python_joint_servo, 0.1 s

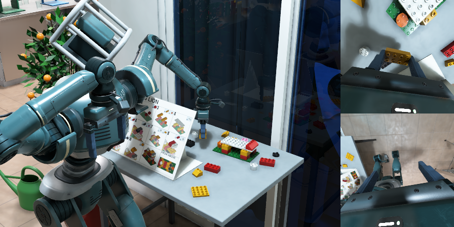R joints 130 54 -84 123 -48 107 -104, 279 -198 436, 0 0 -100, 1 -100 0, 110. L joints 57 122 -101 105 99 -48 6, 122 608 84, 0 0 -100, 48 -88 0, 62. Torso joints 378. Base. Camera 1009 -970 988, -51 76 -41, 83 55 -3
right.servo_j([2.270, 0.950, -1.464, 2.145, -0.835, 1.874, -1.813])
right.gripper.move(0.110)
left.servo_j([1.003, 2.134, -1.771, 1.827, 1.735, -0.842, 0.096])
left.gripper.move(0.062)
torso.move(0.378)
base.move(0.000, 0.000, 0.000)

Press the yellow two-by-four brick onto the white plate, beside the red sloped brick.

right.servo_j([2.268, 0.951, -1.465, 2.149, -0.838, 1.871, -1.813])
left.servo_j([1.023, 2.025, -1.668, 1.746, 1.729, -0.954, 0.016])
left.gripper.move(0.052)
torso.move(0.379)
